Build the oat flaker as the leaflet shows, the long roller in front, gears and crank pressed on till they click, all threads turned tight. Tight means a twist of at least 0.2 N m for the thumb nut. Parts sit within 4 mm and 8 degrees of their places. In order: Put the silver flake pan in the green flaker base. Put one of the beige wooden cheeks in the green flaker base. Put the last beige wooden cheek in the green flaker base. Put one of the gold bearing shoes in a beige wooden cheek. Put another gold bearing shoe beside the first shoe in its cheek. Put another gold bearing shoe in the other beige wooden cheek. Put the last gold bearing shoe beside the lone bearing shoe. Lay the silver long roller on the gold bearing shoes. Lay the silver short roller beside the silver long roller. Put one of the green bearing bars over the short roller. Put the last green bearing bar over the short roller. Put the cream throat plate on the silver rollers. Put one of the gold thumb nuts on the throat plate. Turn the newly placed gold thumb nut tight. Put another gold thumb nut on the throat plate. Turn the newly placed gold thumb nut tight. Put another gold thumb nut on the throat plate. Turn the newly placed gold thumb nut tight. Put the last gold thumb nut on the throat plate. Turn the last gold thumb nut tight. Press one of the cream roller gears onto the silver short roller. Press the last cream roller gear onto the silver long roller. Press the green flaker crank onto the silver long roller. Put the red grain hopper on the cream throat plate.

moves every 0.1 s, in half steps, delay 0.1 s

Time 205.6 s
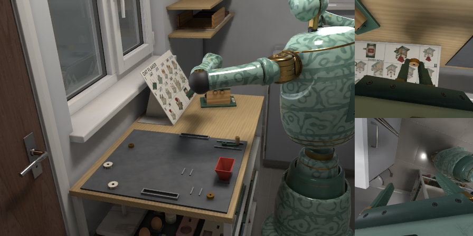C525 R685642743500600500521500402110e746607710 L511656662450581530448500415024e516610579

L563472585e505478609
L563474583
L563474583503500500500
L560480580
L553488573
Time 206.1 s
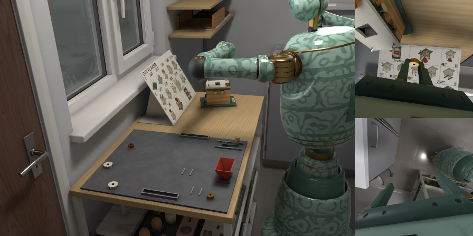C525 R685642743500600500521500402110e746607710 L526650683451581530448500415024e518606603

L528510546500500500500
L503526520
L494522505
L497508500
hold
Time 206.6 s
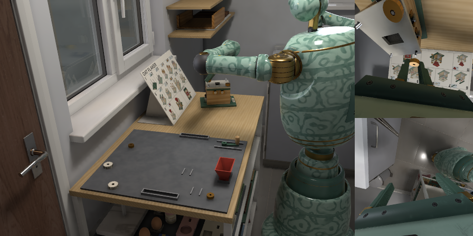C525 R685642743500600500521500402110e746607710 L532653694451581530448500415024e523607615

hold
L500500497
L500504497
L500508497
L501510498
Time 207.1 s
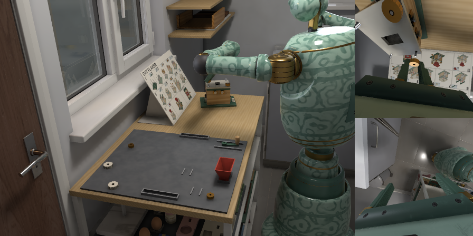C525 R685642743500600500521500402110e746607710 L532653694451581531448501415024e523607615

L501510498
L501510498
L501510498
L501510498
L500510500
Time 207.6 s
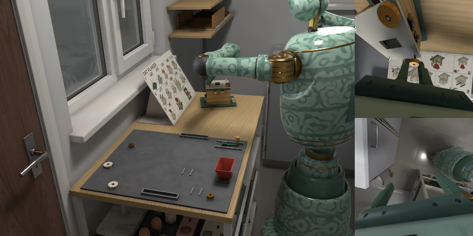C525 R685642743500600500521500402110e746607710 L532656694451581531448501415024e523609615

L500510500
L501508498
hold
L501498498
hold
hold
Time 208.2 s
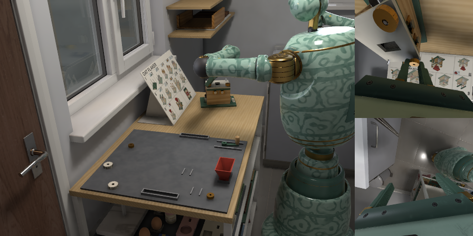C525 R685642743500600500521500402110e746607710 L532658694450581531448500415024e523610615

hold
hold
hold
L501498498501498498513
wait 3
L498500499496500495500
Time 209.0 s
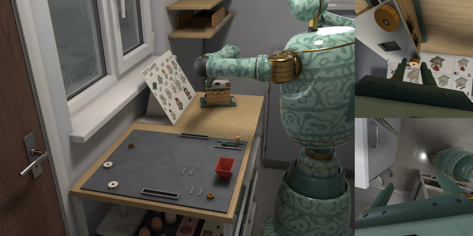C525 R685642743500600500521500402110e746607710 L532658694451581531449501414037e523610615

L500502497489500484500
L501502498485500476500
L503502500483500472500
L503502500483500472500
L504502498484500471500
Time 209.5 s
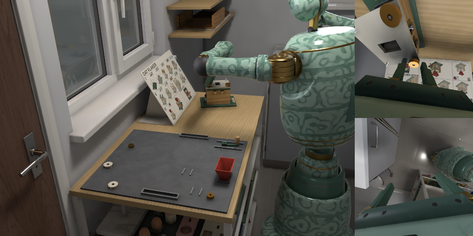C525 R685642743500600500521500402110e746607710 L532659694467592520449500414037e523609616

L502502497486500472500
L504500498485502474500
L504500498483502472500
L502500497483500472500
L502500497488500479500
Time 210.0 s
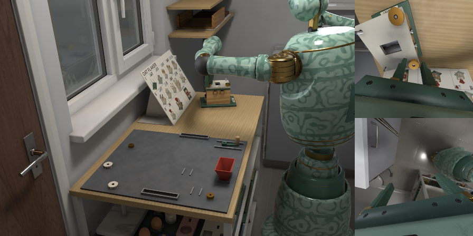C525 R685642743500600500521500402110e746607710 L533660693493600506448501415037e525609619

L501498498494500491500
hold
hold
hold
L500500500500500500464
L500500500499508502500
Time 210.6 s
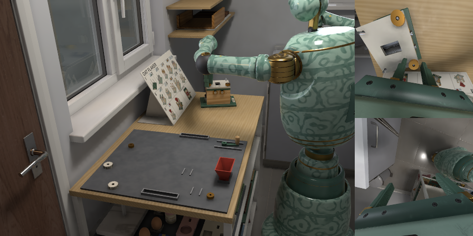C525 R685642743500600500521500402110e746607710 L534660693500600501448501414037e526609621

L500500500499546502500
L500500500500586500500
L500500500500606500500
L500500500502608501500
L500500500502610501500
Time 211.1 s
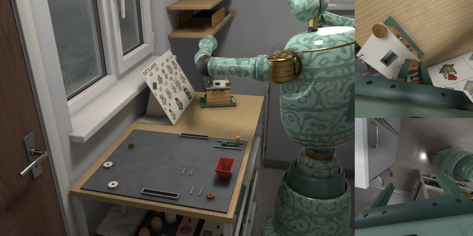C525 R685642743500600500521500402110e746607710 L534660693500600501411500454024e527612621

L501500498500610500500
L501500498500608500500e508532503
L500500500500608503500
L500500500502608501500
L500500500500608500500
